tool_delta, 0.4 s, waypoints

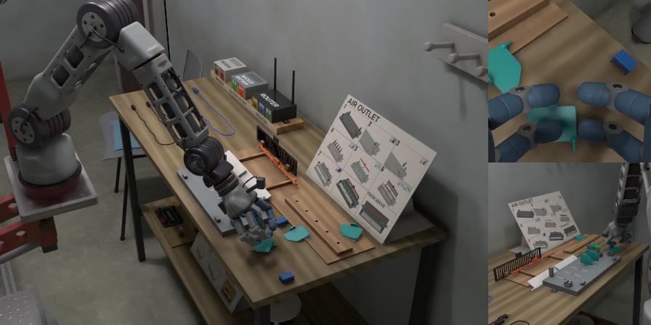R 44 932 1170, 60 75 -29, -30 -13 -94, 13, tips 18 -15 131, 18 15 131, -18 14 131, -18 -15 131. Base. Camera 980, -1 52 85, 100 1 0

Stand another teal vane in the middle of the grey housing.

R483508488512519506501t500500500i500500500m500500500r500500500 B500500500
